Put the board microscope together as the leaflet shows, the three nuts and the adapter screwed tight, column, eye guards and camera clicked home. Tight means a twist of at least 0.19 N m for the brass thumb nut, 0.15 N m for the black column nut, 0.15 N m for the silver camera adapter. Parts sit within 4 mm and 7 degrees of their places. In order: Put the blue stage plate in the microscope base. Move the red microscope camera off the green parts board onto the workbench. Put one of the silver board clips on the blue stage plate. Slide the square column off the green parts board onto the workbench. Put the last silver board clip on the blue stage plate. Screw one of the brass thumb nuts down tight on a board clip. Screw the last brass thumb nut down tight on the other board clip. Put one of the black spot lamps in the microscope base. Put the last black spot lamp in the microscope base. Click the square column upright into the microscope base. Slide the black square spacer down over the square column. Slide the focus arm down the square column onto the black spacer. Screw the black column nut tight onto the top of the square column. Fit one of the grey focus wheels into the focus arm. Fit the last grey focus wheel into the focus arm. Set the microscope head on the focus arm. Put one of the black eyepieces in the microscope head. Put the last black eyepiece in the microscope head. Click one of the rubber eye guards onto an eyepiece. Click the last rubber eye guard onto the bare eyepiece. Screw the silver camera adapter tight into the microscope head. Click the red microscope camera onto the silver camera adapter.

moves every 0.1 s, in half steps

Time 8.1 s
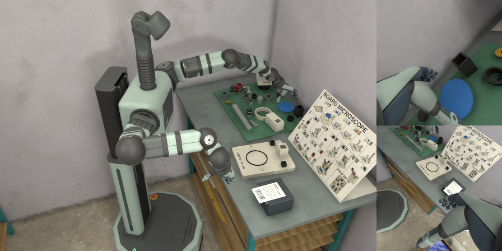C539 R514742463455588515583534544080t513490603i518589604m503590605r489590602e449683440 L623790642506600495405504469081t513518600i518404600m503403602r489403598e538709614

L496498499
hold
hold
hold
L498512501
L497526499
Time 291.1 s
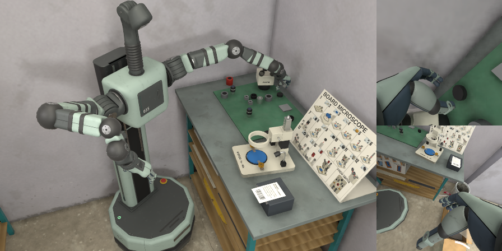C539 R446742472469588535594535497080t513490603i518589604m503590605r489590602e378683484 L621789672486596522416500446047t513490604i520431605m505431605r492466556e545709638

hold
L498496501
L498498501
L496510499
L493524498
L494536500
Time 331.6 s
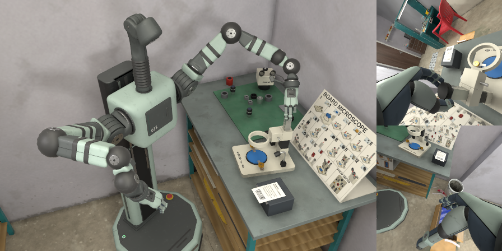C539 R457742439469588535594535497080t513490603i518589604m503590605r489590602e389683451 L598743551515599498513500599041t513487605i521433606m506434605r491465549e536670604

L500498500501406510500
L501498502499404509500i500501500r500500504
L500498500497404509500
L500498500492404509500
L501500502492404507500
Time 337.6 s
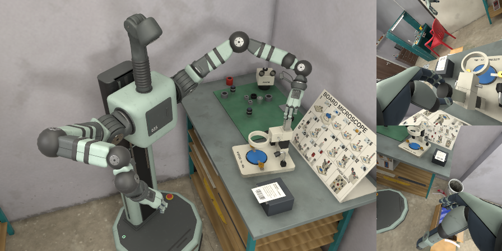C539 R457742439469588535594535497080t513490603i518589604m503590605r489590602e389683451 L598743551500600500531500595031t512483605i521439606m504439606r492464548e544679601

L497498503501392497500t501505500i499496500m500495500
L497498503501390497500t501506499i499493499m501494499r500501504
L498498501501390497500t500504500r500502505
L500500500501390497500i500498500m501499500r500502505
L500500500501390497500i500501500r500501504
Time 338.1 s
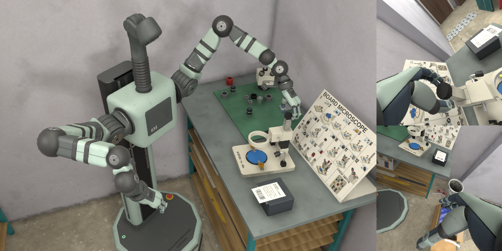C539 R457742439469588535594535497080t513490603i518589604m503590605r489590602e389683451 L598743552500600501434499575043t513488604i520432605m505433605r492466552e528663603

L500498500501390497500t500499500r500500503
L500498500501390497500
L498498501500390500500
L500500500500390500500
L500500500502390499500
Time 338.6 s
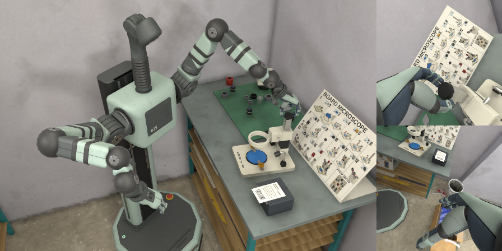C539 R457742439469588535594534497080t513490603i518589604m503590605r489590602e389683451 L598743552499600501400499492041t513487605i520434605m505434605r492466555e521658578

L500500500502388499500
L500500500500388500500
L498502501500390500500
L499502504502392499500
L499502503500408500500
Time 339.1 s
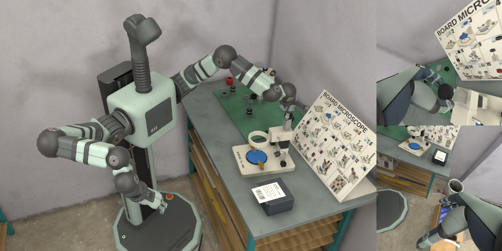C539 R457742439469588535594534497080t513490603i518589604m503590605r489590602e389683451 L598743552499600501466500406041t513487605i520434605m505434605r492466555e528675550

L497502499500430500500
L498500501500462500500
hold
hold
hold
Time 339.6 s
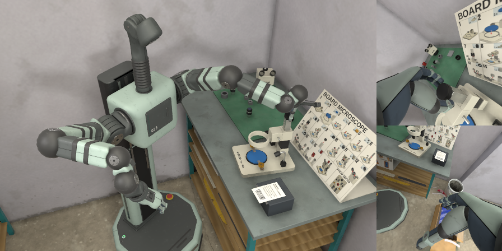C539 R457742439469588535594534497080t513490603i518589604m503590605r489590602e389683451 L598743551499600500499500400041t513487605i520434605m505434605r492466555e532687542

L497500503499502498500t500498500i500502500m500502500
Lt500495500i500505500m500505500
L497500503499502498500m500505500
L497500505t500496500i500505500m500505500
L499500504500502500500t500496500i500502500m500505500
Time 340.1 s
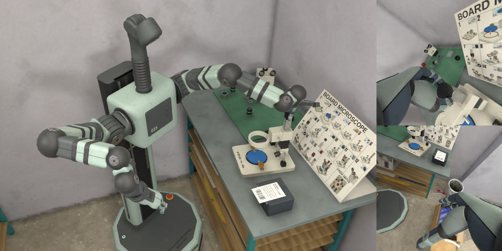C539 R457742439469588536594534497080t513490603i518589604m503590605r489590602e389683451 L598743551500600500497500400032t513483605i520439605m505439605r492466555e532685543

Lt500501500i500499500m500505500
L499500503498502501500t500496499i500502500m500502499
L499500503498506501500t501487497i499506499m500505497r500500498
L499500504500524500500i499507499m500506497
L498500507500548500500t501489498i499505499r500500497
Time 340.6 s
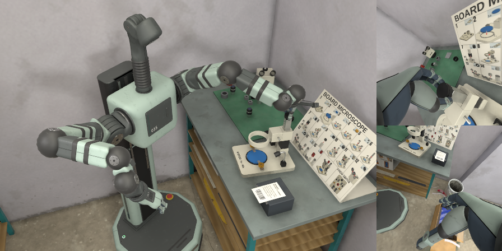C539 R457742439469588536594534497080t513490603i518589604m503590605r489590602e389683451 L598743551500600500489500401028t513481604i520440605m505441605r492466554e531682545

L498498507500574500500t501487498i500506499
L500498506500596500500t500485496m500507498r500500498
L499498504497606499500t500482495i499507498m500507498r500500498
L499498503497608499500t500480494i499508498m500508497r500500498
L501498504498606501500t500479494i498510498m500510497r500500498
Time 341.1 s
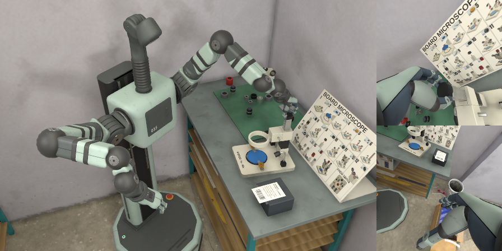C539 R457742439469588536594534497080t513490603i518589604m503590605r489590602e389683451 L598743552500600500417499445027t514480604i520440605m505441605r492466550e524662569

L501498504498606501500i499511497r500500498
L499498503500608500500r500499498
L499498503500608500500
L499498503498608501500
L499498503499608503500
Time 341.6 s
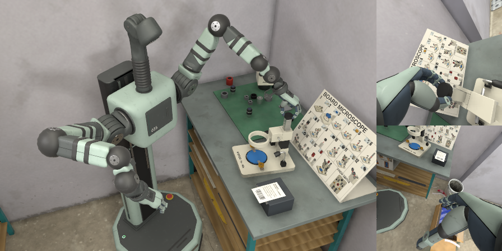C539 R457742439469588536594535497080t513490603i518589604m503590605r489590602e389683451 L598743552499600500409499541027t513480604i521440605m505441605r492465548e525660598

L499498503500608500500m499511496r500499499
L498498501500608500500
L496498501498606501500
L496498501498606501500
L496496501500608500500
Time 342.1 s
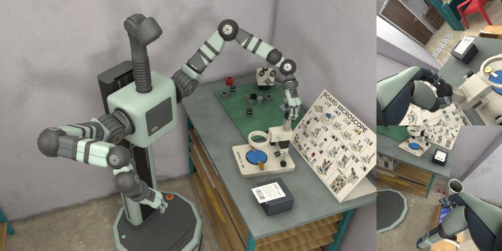C539 R457742439469588535594535497080t513490603i518589604m503590605r489590602e389683451 L598743551500600500486500599027t513480604i521441605m504441605r492464547e536671606

L496496501500604500500
L497498503500588500500
L495498504500568500500
L495498504501538502500
hold
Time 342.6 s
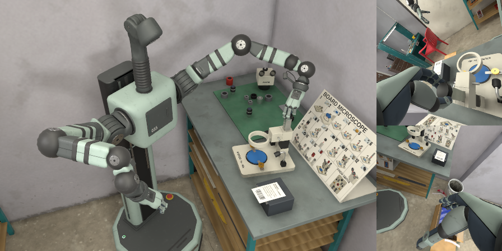C539 R457742439469588536594535497080t513490603i518589604m503590605r489590602e389683451 L598743551500600501555499584027t513480604i521441605m504441605r492464547e548684599

L495496504500502500500
L495496504500500500500
L497498503t501485496i498508498m501508497
L497498503500494500500t501495499i499503499m500503499
L497496503500488500500t500501500i500499500m499500500
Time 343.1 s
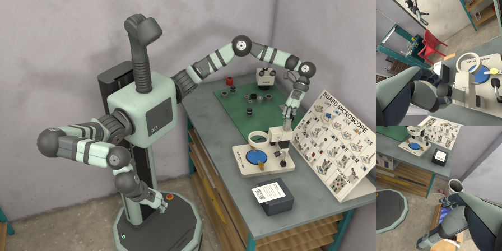C539 R457742439469588536594535497080t513490603i518589604m503590605r489590602e389683451 L598743552500600501555499584028t512480604i520440605m505440605r492464547e548684599

L497496503500476500500m499500500
L496498501500458500500t501501500m500500499
L496498501500430500500i500499500m501500500
L498498501502404499500t501503500i500497500m500498500
L498498501502394499500t501506500i500494500m501495500r500501502
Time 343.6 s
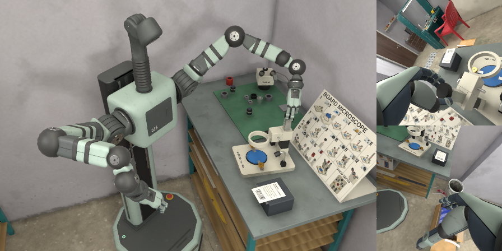C539 R457742439469588535594535497080t513490603i518589604m503590605r489590602e389683451 L598743552500600501506499600032t512483604i521438605m504438605r492464547e539674604

L496498501501392497500t500505500i500496500r500501504e442450516
L499500503501392497500i499499500r500501506
L499498503501394497500
L500498500501394497500r500501504
L500498500501392497500
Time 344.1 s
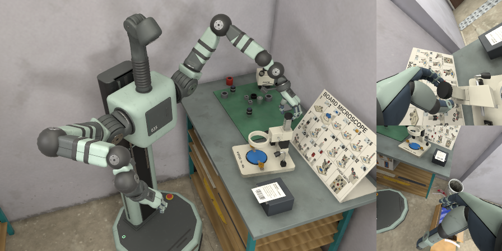C539 R457742439469588535594535497080t513490603i518589604m503590605r489590602e389683451 L598743552499600501418499558041t512487604i520434605m505434605r492466553e526662601

L498500501502392499500r500500502
L497500499502392499500
L500500500499392498500
L500500500499392498500
L499500503500392500500
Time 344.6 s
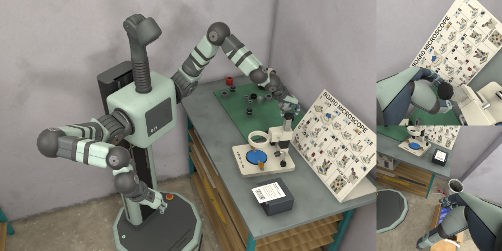C539 R457742439469588535594534497080t513490603i518589604m503590605r489590602e389683451 L598743552499600501404499471041t512488604i520435605m505434605r492466555e523660573

L499500503502392499500
L501500502502392499500
L499500503500396500500
L499502503500410500500
L498502501500432500500
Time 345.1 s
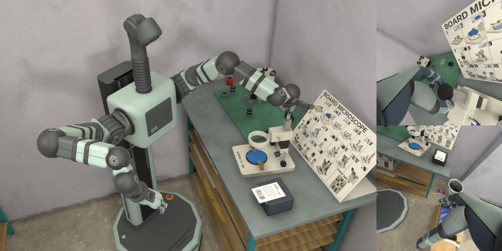C539 R457742439469588536594534497080t513490603i518589604m503590605r489590602e389683451 L598743552499600500480500402041t512488604i520435605m505434605r492466555e531679548

L497500499498464501500
L497498503498488501500
hold
L497500505
Lt500498500i500501500m500502500
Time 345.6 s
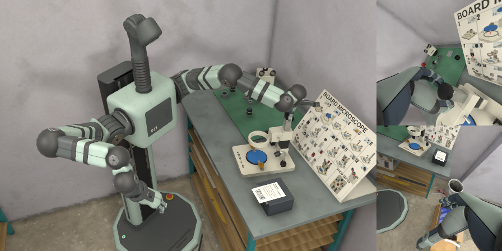C539 R457742439469588535594534497080t513490603i518589604m503590605r489590602e389683451 L598743552499600499497499400041t512488604i520435605m505434605r492466555e532686543

L501502502502502499500t500495500i500505500m500505500
L501500502501502497500
L499500503499502498500t500496500i500504500m500505500
L497500505500502500500t500496500i500504500m500505500
L497500505500504500500t500496500i500499500m500502500
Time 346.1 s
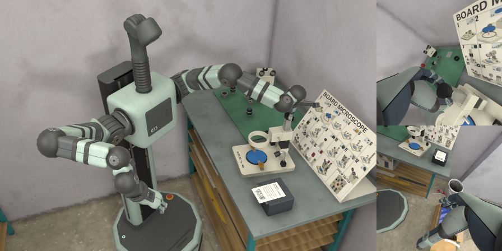C539 R457742439469588536594534497080t513490603i518589604m503590605r489590602e389683451 L598743551500600500495500400031t513483604i520439605m505439605r492466555e532686543

Lt500497500i500501500
Lt501489498i499505499m500505498r500500498
L499500504500506500500t501481495i499510498m500509497
L500500506500524500500t502479493i499511497m500511496r500500497
L498498507500548500500t502478493i499512497m500512496
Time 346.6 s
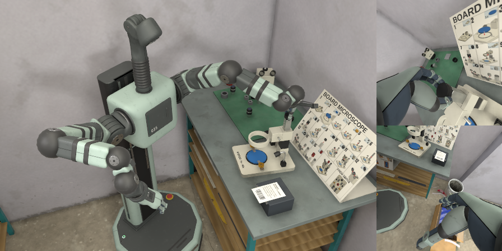C539 R457743439469588536594534497080t513490603i518589604m503590605r489590602e389683451 L598743551500600500486500401027t513481604i520441605m505441605r492466553e531682546

L499498509500576500500r500500498
L500498506498600501500m500510497r500500498
L499498504498610501500t500477493r500500498
L499498504497610499500
L501498504498610501500r500500498
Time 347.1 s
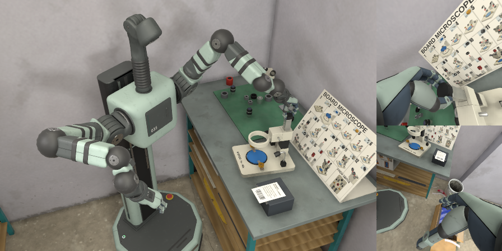C539 R457742439469588536594534497080t513490603i518589604m503590605r489590602e389683451 L598743552500600500414500449027t514481604i520441605m505442605r492466550e525662571

L499498504500608500500
L499498503500594500500
L499498503498572501500r500499498
L499498504498540501500
L499498503500514500500
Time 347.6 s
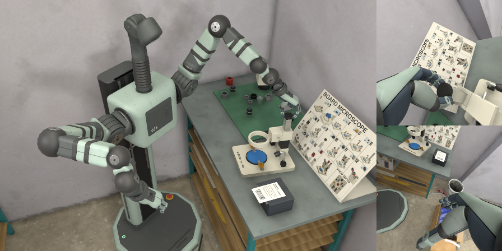C539 R457742440469588535594535497080t513490603i518589604m503590605r489590602e389683451 L598743552500600499402500520027t514481604i520441605m505442605r492465548e524659593

hold
Lt499478493r499499499
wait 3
L498496501
hold
Lt498478493
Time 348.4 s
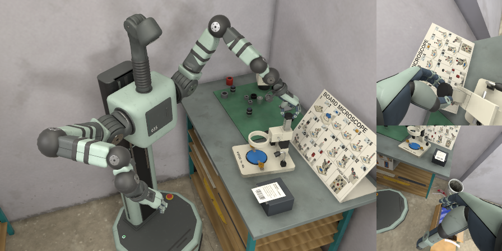C539 R457742439469588535594535497080t513490603i518589604m503590605r489590602e389683451 L598743552500600500402500521027t514481604i520441605m505442605r491464546e524659593

hold
hold
Lt499489497i499506499m500505498
L499498503500498500500t501500500i500500501m500501500
L499498503500494500500i500499500m500499500
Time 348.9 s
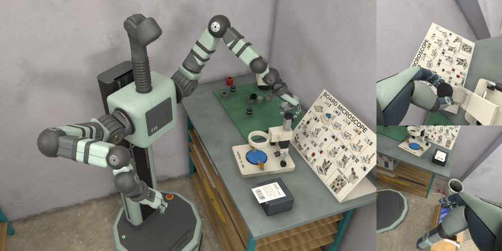C539 R457742439469588535594534497080t513490603i518589604m503590605r489590602e389683451 L598743552500600500402500519029t514482604i520440606m505441605r491464546e524659593

L496498501499490498500t500501500
L496498501499482498500i500499500m500499500
L498498501502476499500t500501500i500499500m500499500
L498498501502478499500t500505500i500495500m500495500
L499500503500482500500t499505500i500495500m500494500r500501504
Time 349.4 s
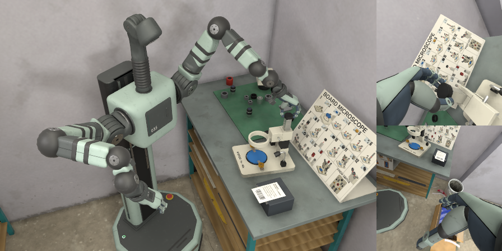C539 R457742439469588536594534497080t513490603i518589604m503590605r489590602e389683451 L598743551501600500400501504034t514484604i520437605m505438606r491464546e523659588

Lm501496500r501502506
Lt499501500i500499500r501502506
L499498503r500501505
hold
Lt499498500i500502500m500502500r500500502
Lt499495500i500505500m500506500
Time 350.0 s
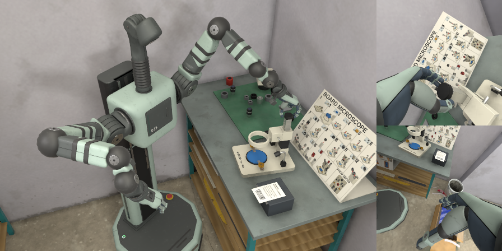C539 R457742439469588535594534497080t513490603i518589604m503590605r489590602e389683451 L598743551501600500400501500040t513487604i520434606m506434606r491466555e523659586

L499500503498502501500t500495500i500506500
Lt500495500i500506500m500506500
L499500503t500496500i500506500
L498500501500502500500t500499500i499501500m500500499
Lt501492499i499505499m500505498
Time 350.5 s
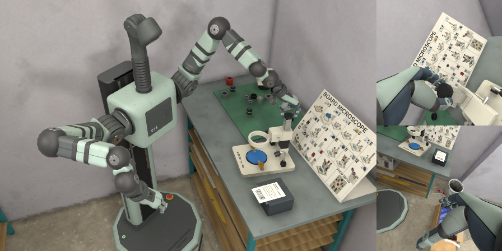C539 R457742439469588535594535497080t513490603i518589604m503590605r489590602e389683451 L598743551500600500400500501030t512483605i521440606m506440606r492466555e523659587

L499500503500502500500t501484496i498509498m499509497r500500498
L499498503500506500500t502478493i499512496m499512496
L499498503500522500500r500500497
L499498503500544500500t502478493i499513496m500512496
L499498503498570501500i498513497r500500498
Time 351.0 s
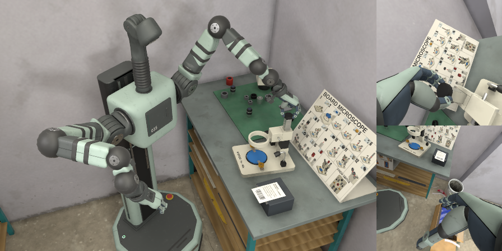C539 R457742439469588536594534497080t513490603i518589604m503590605r489590602e389683451 L598743551500600500402500518026t515480604i521441605m504442605r492466552e524659592

L498498501498590501500t499478493r500500498
L498498501498600501500
L497498499498602501500t495479494r500500498
L495498497500602500500t493479494m501510497r500499498
L496498499500604500500t491478493
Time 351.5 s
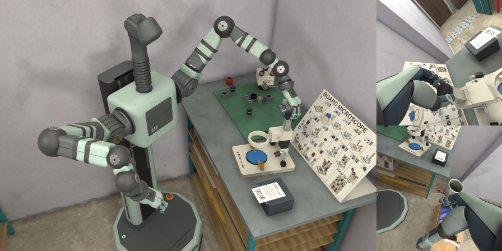C539 R457742439469588535594535497080t513490603i518589604m503590605r489590602e389683451 L598743551499600499453500588025t520480604i520442605m504443605r492466549e531668608

L499498503500602500500
L504498505497598499500t488480493i499508498m501511496r500499499
L509498508497584499500
L513498506499564498500t494481494i499508498m500513495r500499499
L513498502500536500500
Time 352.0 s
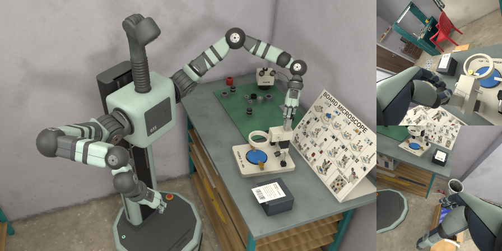C539 R456742439469588535594534497080t513490603i518589604m503590605r489590602e389683451 L596743552499600499533501594011t523470602i519449604m506443605r492464548e544679603

L513498500500512500500
hold
hold
Lt494492496i499508497m499513495
L513498502499494498500t493495498i499505498m499511496
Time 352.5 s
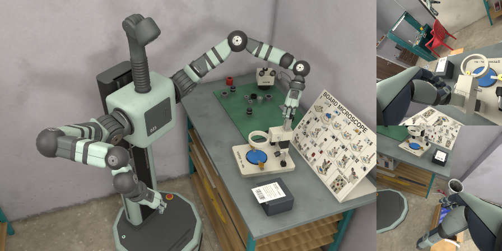C539 R456742439469588536594534497080t513490603i518589604m503590605r489590602e390683451 L596743551499600500539501592006t525464601i519449604m506444605r492464547e545681602

L511498503499492498500t492507502i500497500m499502499r500501503
L511498503502496499500t490520504i500488501m500493500r500501504
L511498503502500499500t490523504i501486501m500491500r500503506
Lt488525504i500488501m500492500r500501506
Lt488517500i500494500
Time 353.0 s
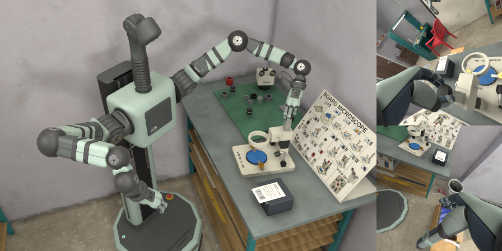C539 R457742439469588535594535497080t513490603i518589604m503590605r489590602e390683451 L598743552499600500538500593037t517485604i520436605m505435606r492467554e546681602

Lt494505500i500498500m500498500
Lt498498500m500500499
Lt500495500m500501500
hold
Lt501498500i500501500
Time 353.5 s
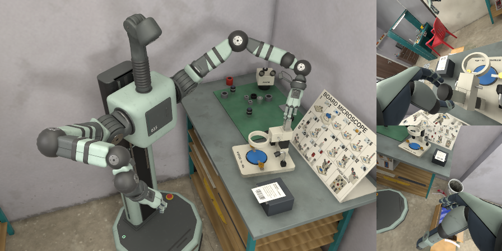C539 R457742439469588535594534497080t513490603i518589604m503590605r489590602e389683451 L598743552499600500538500593042t512488604i520434605m505434605r492466556e545681602

L497502499
hold
hold
hold
L498498501500498500500
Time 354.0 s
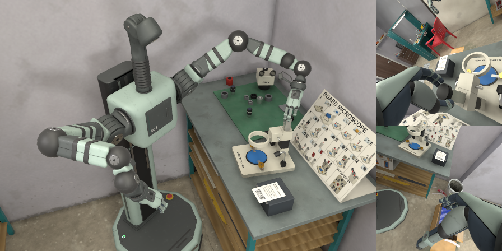C539 R457742439469588535594535497080t513490603i518589604m503590605r489590602e389683451 L598743551499600500537500593040t513487604i520434605m505434606r492466556e545681602

L498498501500492500500
L499498503499480498500
L497498503499466498500
L496498501499444498500
L496498499499422498500
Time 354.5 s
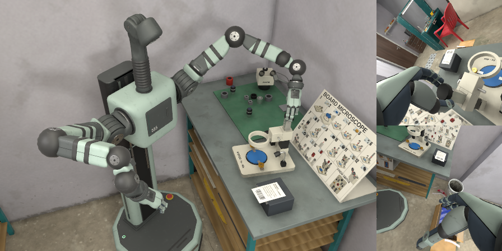C539 R457742439469588535594535497080t513490603i518589604m503590605r489590602e389683451 L598743551500600500511500599040t513487604i520434605m505434606r492466556e540675605

L496498501501412497500e452458522
L499498503502412499500
L498498501500426500500
L500498500499442498500
L500498500499468498500
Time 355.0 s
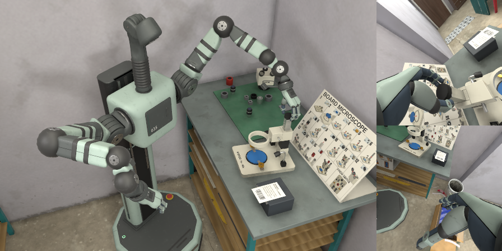C539 R457742439469588535594534497080t513490603i518589604m503590605r489590602e389683451 L598743551500600500446500584040t513487604i520434605m505434606r492466556e530666607

hold
hold
L499500503
hold
hold
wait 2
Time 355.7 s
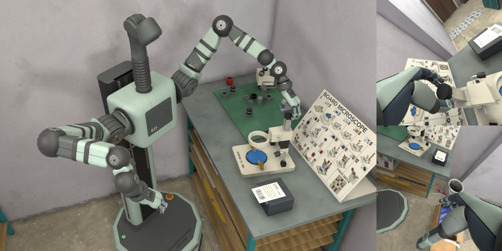C539 R457742439469588535594534497080t513490603i518589604m503590605r489590602e389683451 L598743551501600500439501579040t513487604i520434605m505434606r492466556e529665607

hold
L501500502t500497500i500504500m500504500
L501502504t500495500i500505500m500506500
Li500505500
L499500503501502502500t500496500i500505500m500506500
Lt500496500i500505500m500506500
